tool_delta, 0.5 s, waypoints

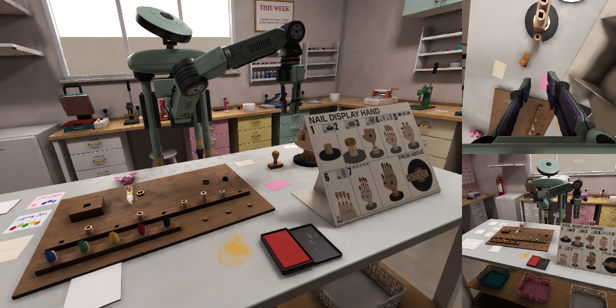R 207 124 804, 1 100 0, 68 -1 -74, 30. Base. Camera 378, -2 34 94, 100 6 0

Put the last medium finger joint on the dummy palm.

R305484538503500503500
